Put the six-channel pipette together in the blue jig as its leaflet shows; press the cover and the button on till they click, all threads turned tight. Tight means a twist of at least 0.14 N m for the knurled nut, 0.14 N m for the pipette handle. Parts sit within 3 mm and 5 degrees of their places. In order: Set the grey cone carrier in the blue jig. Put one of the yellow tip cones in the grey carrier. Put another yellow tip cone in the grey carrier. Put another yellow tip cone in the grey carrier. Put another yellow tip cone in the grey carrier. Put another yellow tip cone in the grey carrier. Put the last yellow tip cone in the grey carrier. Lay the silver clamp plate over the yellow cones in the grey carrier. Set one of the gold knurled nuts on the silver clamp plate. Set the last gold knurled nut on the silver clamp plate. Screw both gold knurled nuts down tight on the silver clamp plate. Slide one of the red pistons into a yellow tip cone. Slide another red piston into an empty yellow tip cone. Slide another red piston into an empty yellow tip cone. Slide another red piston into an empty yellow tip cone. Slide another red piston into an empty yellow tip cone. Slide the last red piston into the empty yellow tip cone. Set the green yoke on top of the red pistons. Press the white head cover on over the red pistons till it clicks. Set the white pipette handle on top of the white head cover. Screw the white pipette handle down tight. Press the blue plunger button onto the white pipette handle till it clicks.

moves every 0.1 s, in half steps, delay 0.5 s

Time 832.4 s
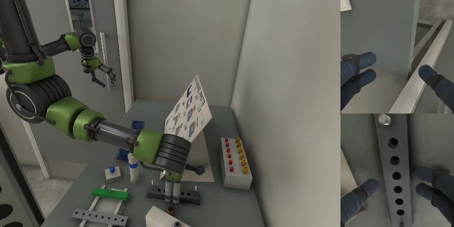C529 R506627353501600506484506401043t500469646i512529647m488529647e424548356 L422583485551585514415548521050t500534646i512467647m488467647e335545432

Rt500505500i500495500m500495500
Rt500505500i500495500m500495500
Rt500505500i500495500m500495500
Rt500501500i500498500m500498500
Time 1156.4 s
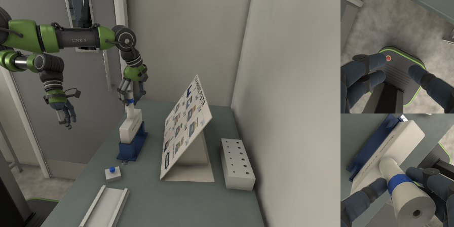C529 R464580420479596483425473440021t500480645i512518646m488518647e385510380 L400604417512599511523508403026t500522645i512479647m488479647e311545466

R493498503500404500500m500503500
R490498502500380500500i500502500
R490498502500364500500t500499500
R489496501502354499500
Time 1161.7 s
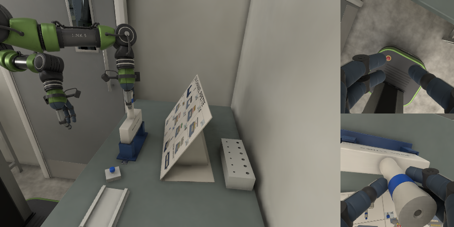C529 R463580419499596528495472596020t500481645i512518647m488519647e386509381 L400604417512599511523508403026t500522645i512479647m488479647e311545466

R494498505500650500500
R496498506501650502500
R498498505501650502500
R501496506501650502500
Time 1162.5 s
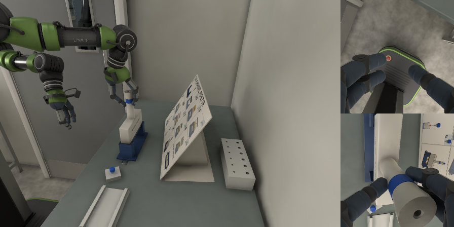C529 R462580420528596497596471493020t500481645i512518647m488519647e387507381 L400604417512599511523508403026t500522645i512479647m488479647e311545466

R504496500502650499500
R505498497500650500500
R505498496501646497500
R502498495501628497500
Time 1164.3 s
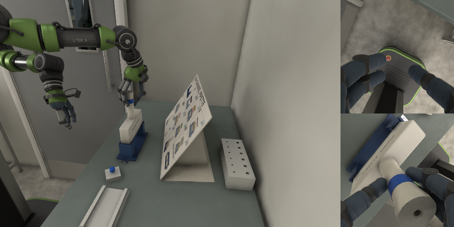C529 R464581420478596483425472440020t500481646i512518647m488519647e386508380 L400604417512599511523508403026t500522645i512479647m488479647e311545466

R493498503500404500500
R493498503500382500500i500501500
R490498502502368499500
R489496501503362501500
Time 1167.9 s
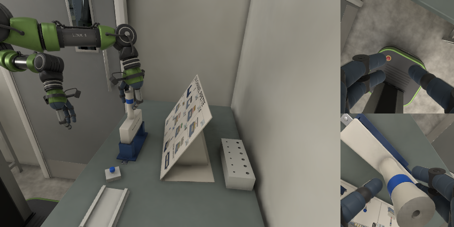C529 R464580419481596520433472568034t500474646i512525647m488525647e386508381 L400604417512599511523508403026t500522645i512479647m488479647e311545466

R493498494500566500500t500512496i500492497m500492497
R493498494500588500500t500522491i500486494m500485494
R493498494500604500500t500523490i500485494m500484494
R491496495500612500500t500520491i500486494
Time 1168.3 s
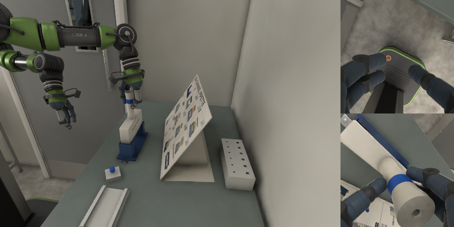C529 R464580419481596520436472572022t500480646i512519647m488519647e386508381 L400604417512599511523508403026t500522645i512479647m488479647e311545466

R489496496500614500500t500519492i500485494
R490496498500614500500m500484494
R490496498500614500500t500520492i500484494
R491498500500616500500t500520491m500483493
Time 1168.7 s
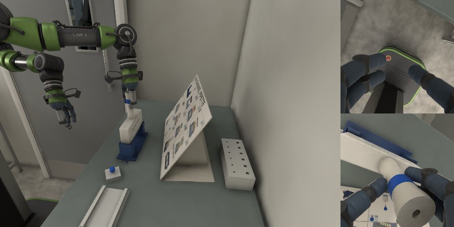C529 R463580419491596526467472590019t500481646i512517647m488518647e387508381 L400604417512599511523508403026t500522645i512479647m488479647e311545466

R492498502500616500500
R492500502500614500500t500521491i500483493m500482493
R493500503500606500500t500522490i500482493m500481493
R495502503500596500500t500525488i500480491m500479491
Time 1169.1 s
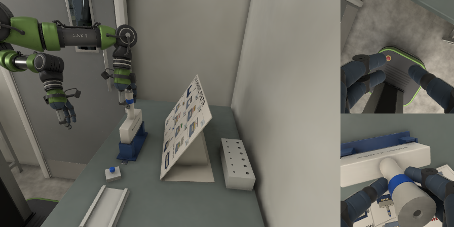C529 R463581419508596527528472592019t500482645i512517647m488518647e387507381 L400604417512599511523508403026t500522645i512479647m488479647e311545466

R495502503501586502500m500478491
R496504502501580502500
R497504499502578499500i500482493m500476490
R498504496502574499500
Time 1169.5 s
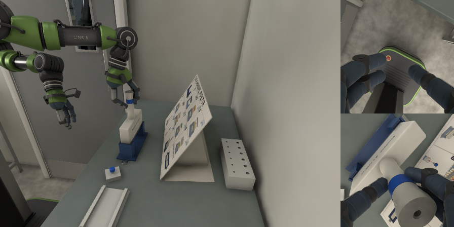C529 R462581419523596516578472556018t500482645i512517647m488518647e387507381 L400604417512599511523508403026t500522645i512479647m488479647e311545466

R499506494502568499500i500485494m500473488
R498506492500558500500t500522490i500488495m500472488
R498506492500540500500
R498506490
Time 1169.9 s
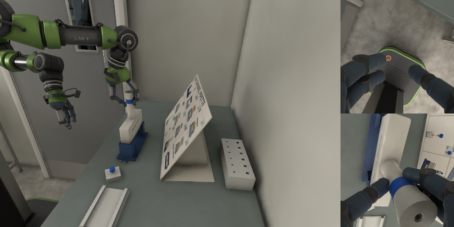C529 R462581420527596503595473513016t500484644i512514645m488520647e388505382 L400604417512599511523508403026t500522645i512479647m488479647e311545466

Rt500520491i500494498m500469487
Ri500498499m500468485
Ri500499500
hold
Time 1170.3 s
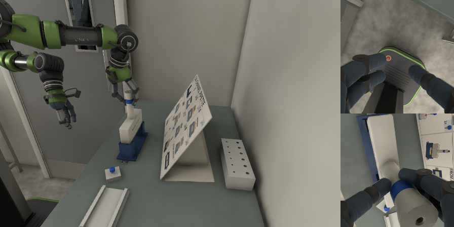C529 R462581421527596494594472478013t500485643i512510644m488522648e388505382 L400604417512599511523508403026t500522645i512479647m488479647e312545466

Rt500510496i500499500m500483494
Rt500499500i500499500m500500501
R497504488t500498500i500501500m500501500
R498502487t500497500i500503500m500502500
R498500487t500497500i500504500m500503499
R499498489t500491501i500515502m500506499
R498496492t500484502i500525504m500508499
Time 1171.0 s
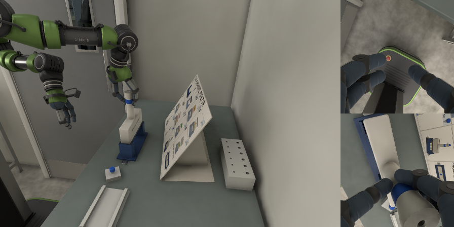C529 R462581421526596492592473472011t500486643i512505643m488524647e388505382 L400604417512599511523508403026t500522645i512479647m488479647e312545466

Rt500488502i500530505m500504500
Ri500527503m500500499
Ri500511501
Ri500498500
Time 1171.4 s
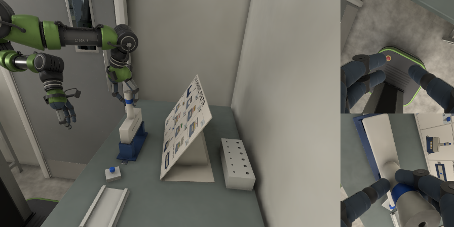C529 R462581420526596492592473472016t500483643i512506642m488526647e388506381 L400604417512599511523508403026t500522645i512479647m488479647e312545466

Ri500493500m500499500
Ri500493500
Rt500499500
R495498494i500498500
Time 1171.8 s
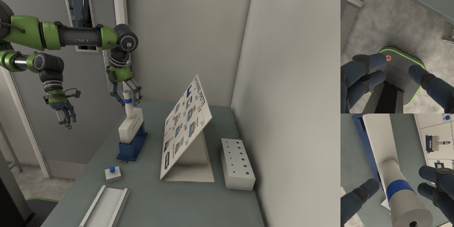C529 R462580420526596492592473472047t500470645i512536646m488531647e388506381 L400604417512599511523508403026t500522645i512479647m488479647e312545466

R494498487
R491496476
R487496464
R483496450
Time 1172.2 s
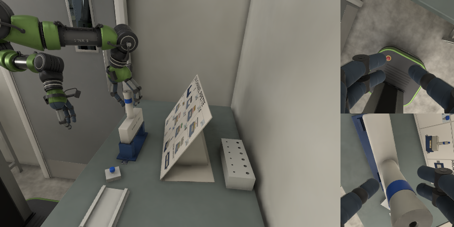C529 R462580420526596492592472472044t500470645i512531647m488530646e388506381 L400604417512599511523508403026t500522645i512479647m488479647e311545466

R479500437
R478496435502504495500
R481490442504514489500
R482484444511530481500
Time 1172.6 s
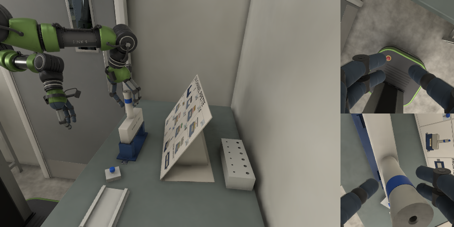C529 R462580418526596492592472472044t500469645i512530647m488530646e386508380 L400604417512599511523508403026t500522645i512479647m488479647e311545466

R481482436517548474500
R478486426520558473500
R479494428519560475500
R483504437518558482500
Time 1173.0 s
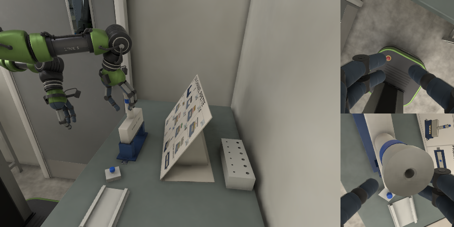C529 R459580408528596492591471471044t500469645i512530647m488530646e381517374 L400604417512599511523508403026t500522645i512479647m488479647e311545466

R487518444518558487500
R488536448521564492500
R488556448525576497500
R488574448529588504500
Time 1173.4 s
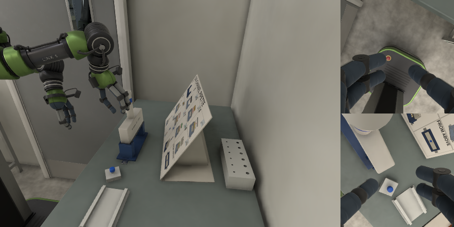C529 R456578398538592492576464446044t500469645i512530647m488530646e370530365 L400604417512599511523508403026t500522645i512479647m488479647e311545466

R489588450534594515500
R490600452534594526500
R493610452536588538500
R495606458530570544500
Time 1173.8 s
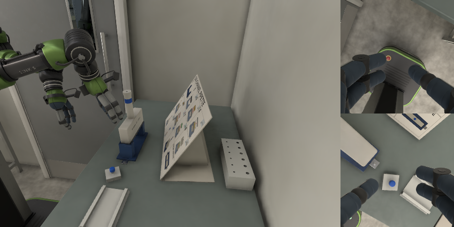C529 R455581389541590488550467420044t500469645i512530647m488530646e359538358 L400604417512599511523508403026t500522645i512479647m488479647e312545466

R498590468522548542500
R499562479515528531500
R497532488
R496512495
